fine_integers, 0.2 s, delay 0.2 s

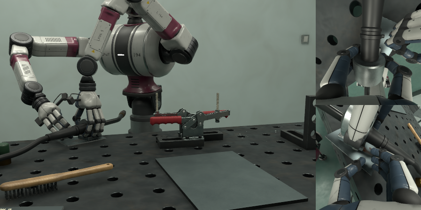R 540 14 27, 5 83 -56, 81 29 50, 13, tips 0 -16 145, 23 14 147, 0 15 147, -23 15 147. L 500 75 31, 11 5 -99, -5 -100 -5, 47, tips 0 36 144, 23 -10 148, 0 -29 147, -23 -27 147. Camera 1428 969 354, -83 -53 -18, -54 84 -1
53983,1390,2653,-11663,-21816,-11994,1269,0,-1589,14486,2303,1450,14658,0,1450,14658,-2303,1495,14665,50038,7525,3135,-30865,839,-1758,4718,0,3617,14367,2303,-999,14771,0,-2871,14700,-2303,-2714,14696

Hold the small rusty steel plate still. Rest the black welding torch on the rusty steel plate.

53912,1377,2245,-11673,-21858,-11967,2149,0,-2456,14698,2303,1477,14659,0,1477,14659,-2303,1477,14659,50135,7583,2769,-30927,733,-1744,3255,0,573,13456,2303,1086,13774,0,-866,14097,-2303,-766,14067
